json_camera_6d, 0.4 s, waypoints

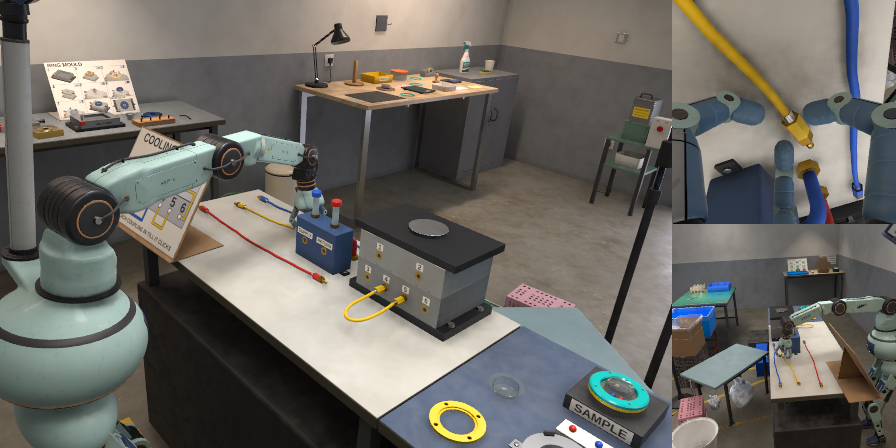R -74 25 1783, 10 92 39, 99 -4 -15, 36, tips 0 -26 133, 22 13 133, -23 13 133. Base. Camera 1612, 7 -91 -40
{"arm": {"position": [-0.074, 0.025, 1.783], "rotation": [0.122, -0.400, 0.908, 0.988, -0.043, -0.151], "gripper": 0.036, "thumb": [0.000, -0.026, 0.133], "index": [0.022, 0.013, 0.133], "middle": [-0.023, 0.013, 0.133]}, "base": [0.000, 0.000, 0.000]}

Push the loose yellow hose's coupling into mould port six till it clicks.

{"arm": {"position": [-0.075, 0.036, 1.788], "rotation": [0.121, -0.402, 0.908, 0.988, -0.044, -0.151], "gripper": 0.036, "thumb": [0.000, -0.026, 0.132], "index": [0.022, 0.013, 0.133], "middle": [-0.023, 0.013, 0.133]}, "base": [0.000, 0.000, 0.000]}
